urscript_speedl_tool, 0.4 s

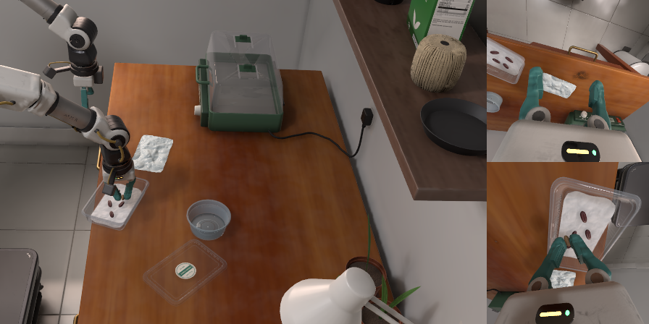R -195 1078 1104, 8 100 2, -98 8 -19, 6. L -316 967 1329, 0 100 0, -8 0 100, 72. Camera 1141, 6 65 76, 100 -9 0

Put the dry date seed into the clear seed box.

speedl(in_tool([0.010, 0.017, 0.080, -0.16, 0.00, -0.12]), a=5) # right
rq_move(243) # right
speedl(in_tool([-0.001, -0.001, 0.000, 0.00, 0.00, 0.00]), a=5) # left
rq_move(0) # left
